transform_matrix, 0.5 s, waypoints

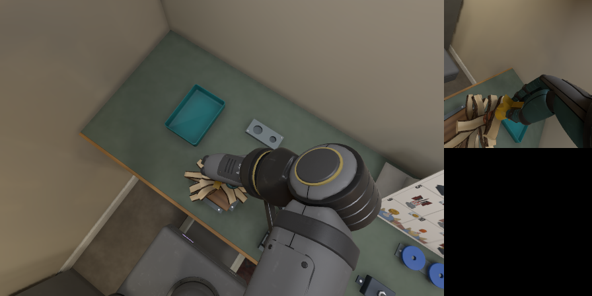R 363 135 351, 0 0 -100, -22 98 0, 11, tips 13 28 105, 18 52 106, 3 50 106. Base. Camera 333 113 729, 19 13 -97, 57 -82 0
matrix: -0.975 -0.221 0.003 0.363 -0.220 0.975 0.003 0.135 -0.004 0.002 -1.000 0.351; gripper: 0.011; thumb: 0.013 0.028 0.105; index: 0.018 0.052 0.106; middle: 0.003 0.050 0.106
base: 0.000 0.000 0.000

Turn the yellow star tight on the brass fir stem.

matrix: -1.000 -0.028 0.004 0.364 -0.028 1.000 0.002 0.135 -0.004 0.002 -1.000 0.350; gripper: 0.000; thumb: 0.015 0.049 0.096; index: 0.017 0.038 0.100; middle: 0.004 0.042 0.102
